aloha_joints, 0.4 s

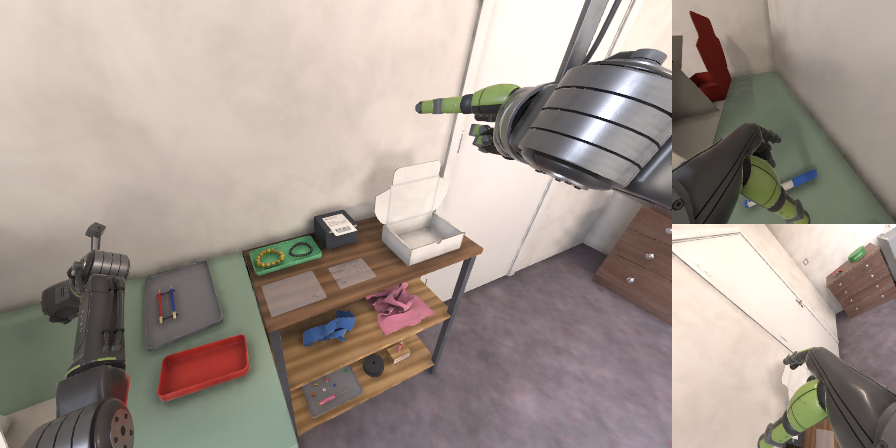R joints 105 57 -62 131 42 -106 159, 481 -248 514, 93 33 -17, 31 -94 -12, 96, tips 15 -12 123, 24 105 124, 6 106 125, -10 40 67, -21 39 60. L joints 50 8 13 55 -47 -76 100, 653 488 82, 50 20 -84, 29 -96 -6, 72, tips 15 12 123, 15 -106 124, 6 -44 74, -10 -40 67, -21 -39 60. Torso joints 403. Base. Head -10 33. Camera 111 -16 592, 82 -14 -55, -17 -99 0
[0.876, 0.138, 0.235, 0.959, -0.822, -1.326, 1.751, 0.75, 0.015, 0.012, 0.123, 0.015, -0.106, 0.124, 0.006, -0.044, 0.074, -0.010, -0.040, 0.067, -0.021, -0.039, 0.060, 1.838, 0.988, -1.081, 2.295, 0.729, -1.852, 2.772, 1.00, 0.015, -0.012, 0.123, 0.024, 0.105, 0.124, 0.006, 0.106, 0.125, -0.010, 0.040, 0.067, -0.021, 0.039, 0.060, 0.403, 0.000, 0.000, 0.000, -0.173, 0.580]

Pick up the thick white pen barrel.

[0.873, 0.131, 0.270, 0.931, -0.816, -1.367, 1.792, 0.75, 0.015, 0.012, 0.123, 0.015, -0.106, 0.124, 0.006, -0.043, 0.075, -0.010, -0.040, 0.066, -0.021, -0.039, 0.060, 1.837, 0.988, -1.081, 2.295, 0.728, -1.852, 2.772, 1.00, 0.015, -0.012, 0.123, 0.023, 0.106, 0.124, 0.006, 0.106, 0.125, -0.010, 0.040, 0.066, -0.021, 0.039, 0.060, 0.403, 0.000, 0.000, 0.000, -0.173, 0.580]
